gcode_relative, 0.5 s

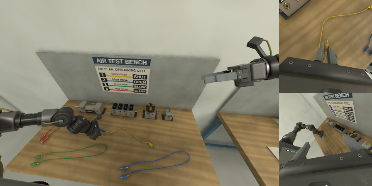R 455 -203 547, 21 88 -44, 82 -40 -41, 110. L 414 289 94, 25 -35 -90, -81 -59 0, 13. Base. Camera 133 9 736, 75 8 -66, 11 -99 0

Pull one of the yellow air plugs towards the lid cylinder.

T2 G91 G1 X68.4 Y97.7 Z-10.1 A0.1 B0.1 C33.4 S0.4
